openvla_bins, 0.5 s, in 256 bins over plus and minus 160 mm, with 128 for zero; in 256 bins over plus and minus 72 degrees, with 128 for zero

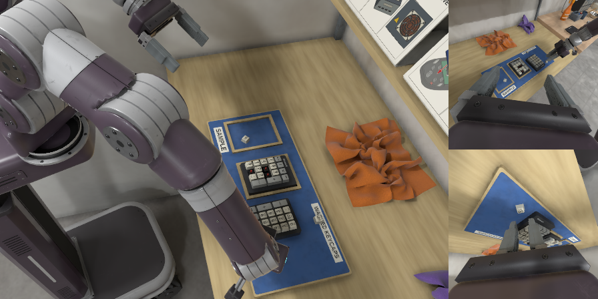R 85 207 803, 18 21 96, -92 -31 23, 24. L -78 -207 809, 71 69 15, -54 66 -52, 94. Base. Camera 1678, 0 -61 -79

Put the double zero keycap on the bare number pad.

129 142 146 128 128 128 65 128 128 128 128 128 128 255 128 128 128
